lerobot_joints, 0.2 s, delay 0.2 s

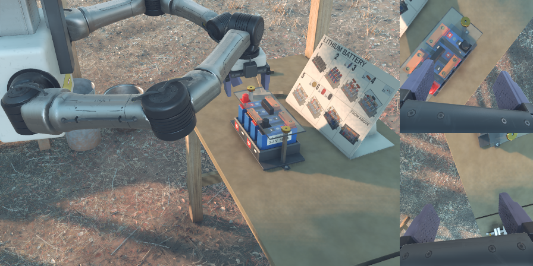R joints 100 31 -84 83 -83 97 -41, 597 -154 1218, 5 6 -100, 100 6 5, 94. L joints 97 28 -97 88 -92 51 12, 644 45 1140, 39 -44 -81, -76 -65 -1, 94. Torso joints 402. Base. Camera 339 -1213 1843, 10 81 -58, 99 -14 -3
{"right_j1.pos": 99.9, "right_j2.pos": 30.8, "right_j3.pos": -84.3, "right_j4.pos": 82.5, "right_j5.pos": -83.1, "right_j6.pos": 97.4, "right_j7.pos": -40.6, "right_grip.pos": 100, "left_j1.pos": 96.6, "left_j2.pos": 28.2, "left_j3.pos": -96.7, "left_j4.pos": 87.6, "left_j5.pos": -91.6, "left_j6.pos": 51.3, "left_j7.pos": 12.4, "left_grip.pos": 100, "t1.pos": 401.6, "forward.pos": 0.0, "left.pos": 0.0, "turn_left.pos": 0.0}

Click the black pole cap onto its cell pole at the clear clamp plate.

{"done": true}
